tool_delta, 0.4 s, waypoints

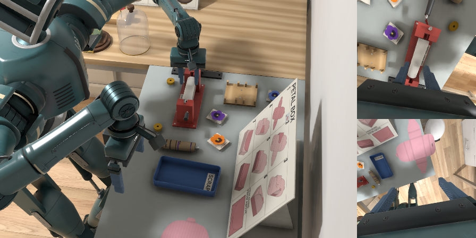R -133 938 741, 0 100 0, -31 0 -95, 110. L 4 1194 1302, 1 100 0, -99 1 10, 37. Base. Camera 1305, -2 73 69, 100 3 0

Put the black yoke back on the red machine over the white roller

R499500500 L429494471499500427500 B499500500
